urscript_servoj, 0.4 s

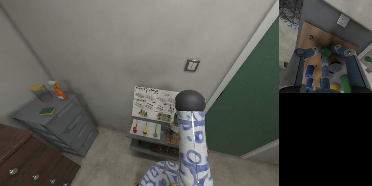R joints -22 40 -22 117 29 29 -22, 462 24 26, -1 -1 -100, 100 1 -1, 22, tips 0 -19 145, 17 10 146, -16 8 146. Torso joints 551. Base. Camera 21 177 785, 73 23 -65, 30 -95 0
servoj([-0.3873, 0.7003, -0.3854, 2.0432, 0.5100, 0.5010, -0.3831])
rq_move(216)
set_thumb([0.000, -0.019, 0.145])
set_index([0.017, 0.010, 0.146])
set_middle([-0.016, 0.008, 0.146])
set_torso([0.551])
set_base([0.000, 0.000, 0.0000])

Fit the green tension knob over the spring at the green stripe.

servoj([-0.4171, 0.6318, -0.4117, 2.0554, 0.4503, 0.5504, -0.3947])
rq_move(242)
set_thumb([0.000, -0.007, 0.140])
set_index([0.000, 0.000, 0.136])
set_middle([0.001, 0.000, 0.136])
set_base([0.000, 0.000, -0.0003])
